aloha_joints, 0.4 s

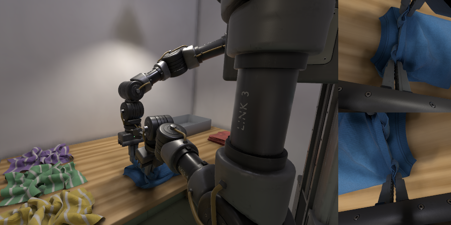R joints 74 -8 -117 60 -61 -2 3, 508 4 52, -1 0 -100, 37 93 0, 6. L joints -4 4 -34 112 0 -82 13, 394 51 55, 35 -22 -91, -37 -93 8, 5. Torso joints 885. Base. Camera 62 497 391, 48 -85 -21, -87 -49 2
[-0.076, 0.065, -0.587, 1.946, 0.004, -1.424, 0.231, 0.04, 1.285, -0.140, -2.042, 1.046, -1.062, -0.036, 0.051, 0.06, 0.885, 0.000, 0.000, 0.000]

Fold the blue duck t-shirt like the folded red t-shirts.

[-0.089, 0.062, -0.562, 1.917, -0.007, -1.384, 0.215, 0.06, 1.259, -0.166, -2.058, 0.984, -1.043, -0.028, 0.027, 0.06, 0.885, 0.000, 0.000, 0.001]
